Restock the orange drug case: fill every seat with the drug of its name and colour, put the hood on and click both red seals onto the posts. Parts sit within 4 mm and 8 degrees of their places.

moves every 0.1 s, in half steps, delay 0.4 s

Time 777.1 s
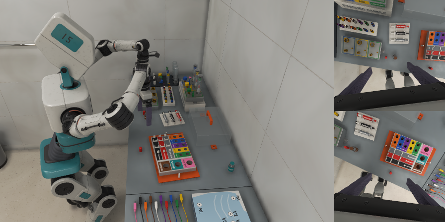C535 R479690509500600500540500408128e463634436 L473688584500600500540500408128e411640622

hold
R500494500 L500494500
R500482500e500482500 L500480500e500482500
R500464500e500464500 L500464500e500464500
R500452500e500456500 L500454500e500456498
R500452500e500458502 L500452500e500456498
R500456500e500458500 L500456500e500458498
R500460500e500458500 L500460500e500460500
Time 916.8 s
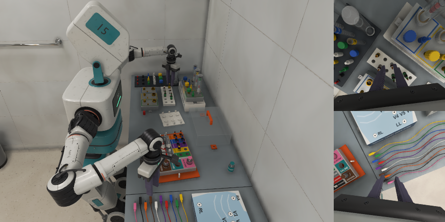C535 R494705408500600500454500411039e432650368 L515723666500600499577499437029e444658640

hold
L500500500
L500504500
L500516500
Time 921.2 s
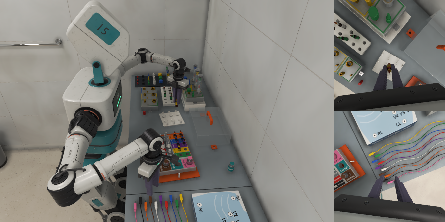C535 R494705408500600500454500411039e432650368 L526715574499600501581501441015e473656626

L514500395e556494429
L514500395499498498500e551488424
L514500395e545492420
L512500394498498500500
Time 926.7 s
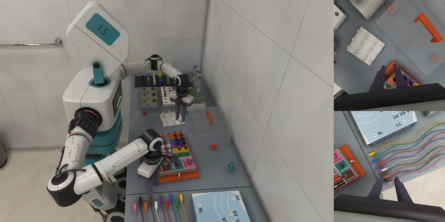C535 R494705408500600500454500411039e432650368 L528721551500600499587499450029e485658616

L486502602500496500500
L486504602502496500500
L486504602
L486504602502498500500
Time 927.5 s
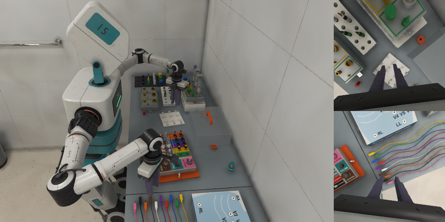C535 R494705408500600500454500411039e432650368 L522722596500600500589500454029e457658636

L486504593502498500500
L490502576
L494502554500498500500
L496500528
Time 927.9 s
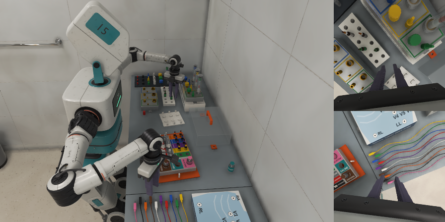C535 R494705408500600500454500411039e432650368 L519723621500600499590500457029e446658640

L498500508
hold
hold
hold
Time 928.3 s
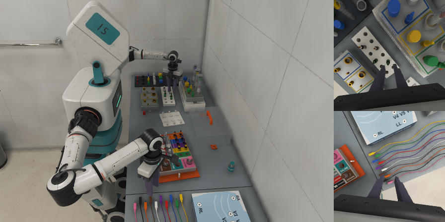C535 R494705408500600500454500411039e432650368 L517723633499600499591500458029e443658641

L500516498
L500532498
L502542500502500499500
L500544500
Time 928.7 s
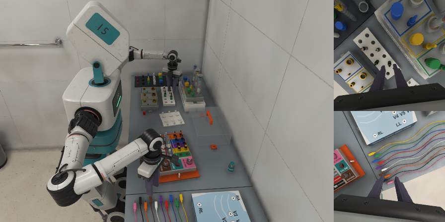C535 R494705408500600500454500411039e432650368 L517723633500600499591500458029e443658641

L500538500
L500530500
L500516500
hold
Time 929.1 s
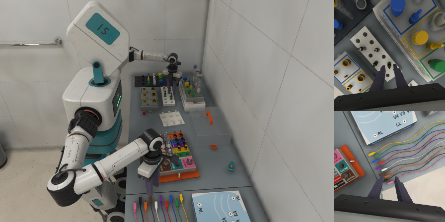C535 R494705408500600500454500411039e432650368 L518731633500600501591500458029e443659641

L500500500
L500500500500500500483
hold
hold
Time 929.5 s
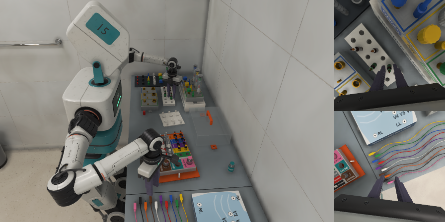C535 R494705408500600500454500411039e432650368 L517736633500600501591500458029e443659641

hold
hold
hold
hold
hold
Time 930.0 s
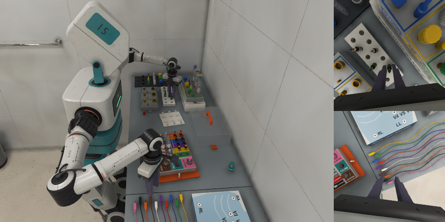C535 R494705408500600500454500411039e432650368 L517736633500600501591500458015e443660641

L500474498
L501448494
L504434472500498500500
L506432446
Re500502500 L510448422e528488494
L514470407500498502500
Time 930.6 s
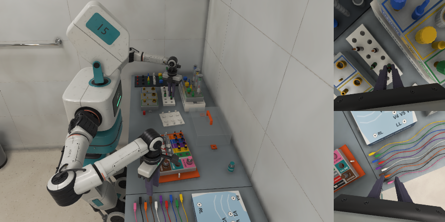C535 R494705408500600500454500411039e432650368 L518730633500600501591500458015e443659641

L515484401
L514492398498498500500
L514494398498498500500
L515494399498498500500
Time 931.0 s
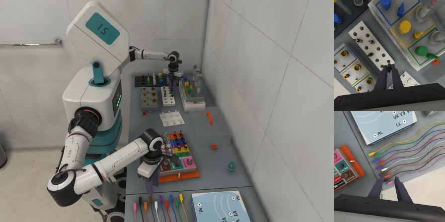C535 R494705408500600500454500411039e432650368 L520719617500600501591500459015e448657639

Re500502500 L515496399498496500500e560494471
L514498398e561494467
L514496398500498500500e562494461
L515496401
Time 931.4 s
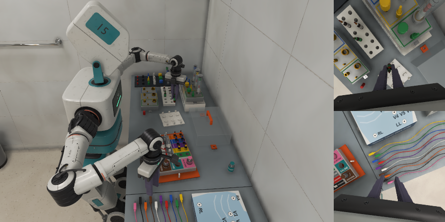C535 R494705408500600500454500411039e432650368 L523717595500600501592500461015e460657635

L515496401498498500500
L515496399498498500500
L514496398498498500500
L515496399
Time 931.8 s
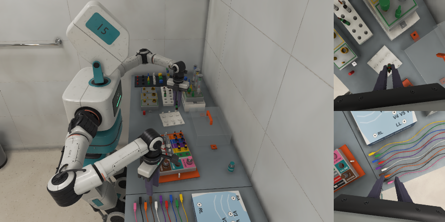C535 R494705408500600500454500411039e432650368 L526716569500600501593501463015e474656626

L515496399500498500500
L515498399500496500500e551492422
L514498398e543488424
L514496398499498498500
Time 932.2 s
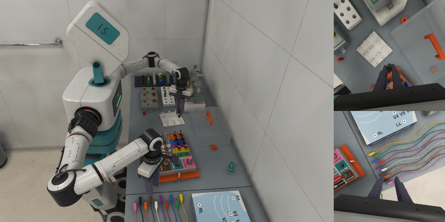C535 R494705408500600500454500411039e432650368 L529716547500600501593501464015e488656612

L515498401
L515500401498498500500
L515500399498498500500
L515500399499498498500
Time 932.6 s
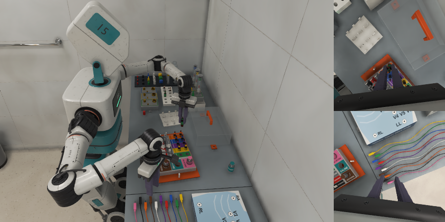C535 R494705408500600500454500411039e432651368 L532715527499600501594501466015e498654593

L515504403499498498500
L512512412
L509530436500498498500
L507544463
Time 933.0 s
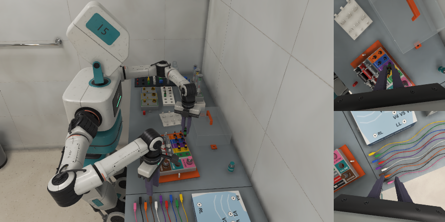C535 R494705408500600500454500411039e432651368 L535715502499600501595501468015e503653572

L504548484
L501544496
L500526502
hold
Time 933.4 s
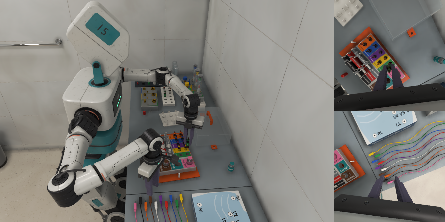C535 R494705408500600500454500411039e432651368 L537721490500600501595500469015e503656557

L500500500
L500500500
L500502500
L500508500
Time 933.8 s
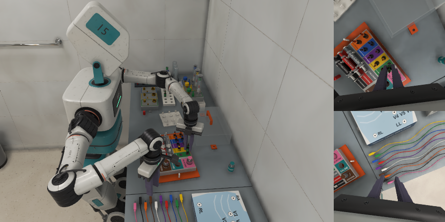C535 R494705408500600500454500411039e432651368 L537727490500600501595500469015e503659557

L500514500
L500516500
L500514500
L500508500
hold
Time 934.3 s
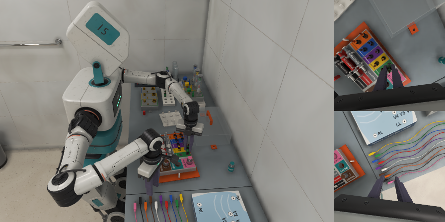C535 R494705408500600500454500411039e432651368 L537729490500600501595500469015e503660557

hold
L500510500500500502500
L500518500
L500520500
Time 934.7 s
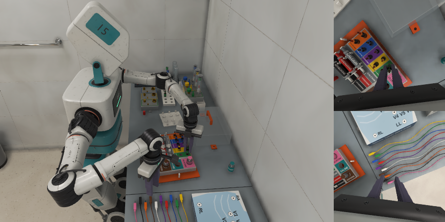C535 R494705408500600500454500411039e432651368 L537731490500600501595500469015e503661557

L500518500500500500510
L500510500500500498509
hold
L500500500500500500500
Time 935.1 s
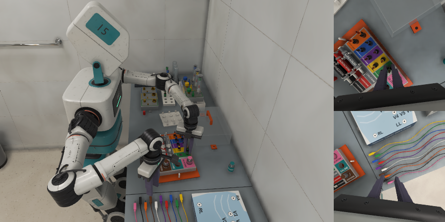C535 R494705408500600500454500411039e432651368 L537734490499600501595501469015e503662556

hold
L500500500
hold
hold
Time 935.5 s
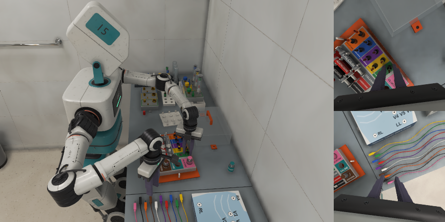C535 R494705408500600500454500411039e432651368 L537735490500600501595500469024e503663556

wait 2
L500472500
L499444504500500500505
L496430528500504500500
L490434553500510500500
L483460580500514500500
L479488598500516502500
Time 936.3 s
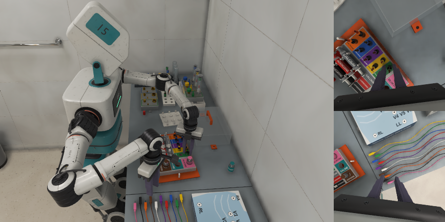C535 R494705408500600500454500411039e432651368 L537731490500600501595500469024e503660557

L477502606500518502500
L477504606501518502500
L477504606502518500500
L477504606502518500500
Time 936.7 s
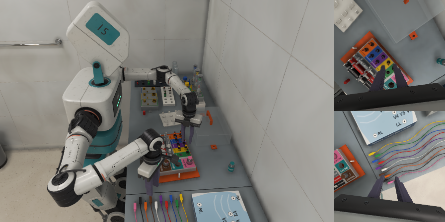C535 R494705408500600500454500411039e432651368 L534720503501600500592500461029e503655575

L477504606501518502500
L477504606501518502500
L477504606500518502500
L477504606500518502500
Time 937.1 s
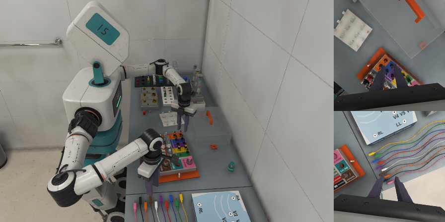C535 R494705408500600500454500411039e432651368 L529720530501600500585499447029e496656598

L477504606501518502500
L477504606502518500500
L477502606502516500500
L477502606502516500500
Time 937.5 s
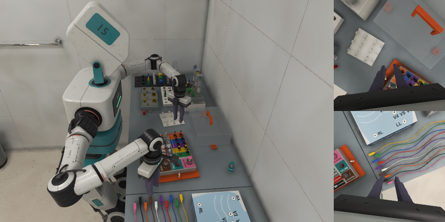C535 R494705408500600500454500411039e432651368 L524721553500600500577499436029e484658617

L480504604502518500500e423496548
L480504604501518502500e425494540
L478502604501518502500e427496532
L477502606502518500500
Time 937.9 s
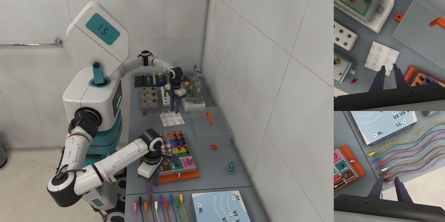C535 R494705408500600500454500411039e432651368 L520722574500600500569500428029e467658631

L479502606500518500500
L477504606500518500500
L477504606502518500500
L479502606502518500500
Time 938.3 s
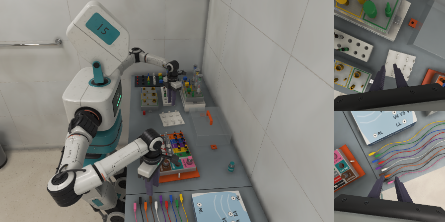C535 R494705408500600500454500411039e432650368 L515722597500600500558500419029e450657639

L480502604502518500500
L479502598502518500500
L484502578502514500500
L489502555500510500500
